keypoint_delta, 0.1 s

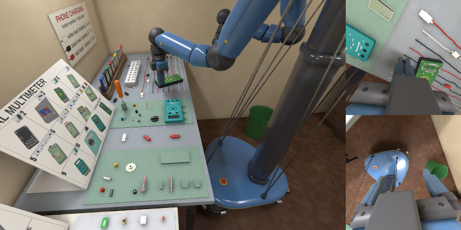R 254 411 975, 0 100 0, 36 0 93, 94. L -78 438 784, 0 100 0, -43 0 90, 6. Base. Camera 509, -3 65 76, 100 4 0

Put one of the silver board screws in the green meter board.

R500500500 L521504555503501497499501505 B500500500
